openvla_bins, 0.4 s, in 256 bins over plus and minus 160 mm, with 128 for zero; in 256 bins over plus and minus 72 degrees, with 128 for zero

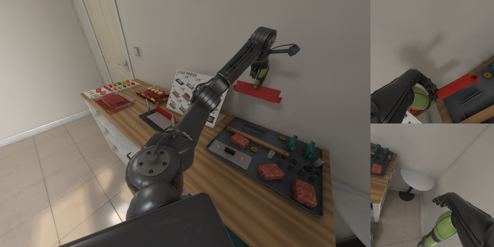R 339 273 -135, 0 80 60, 94 -20 26, 96, tips 15 -12 123, 21 106 124, 4 106 125, -13 107 122, -28 104 102. L 354 -185 612, -1 79 61, -66 45 -60, 0, tips 14 -39 124, 24 -52 126, 6 -54 125, -10 -42 56, -22 -41 51. Base. Head 71 37. Camera 500, 0 -80 -61

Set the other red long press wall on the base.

128 128 128 128 128 128 255 128 128 128 128 128 128 128 128 128 128 128 128 128 128 128 46 104 118 127 129 128 1 128 128 128 128 128 128 128 128 128 128 128 128 128 128 128 128 128 128 128 128
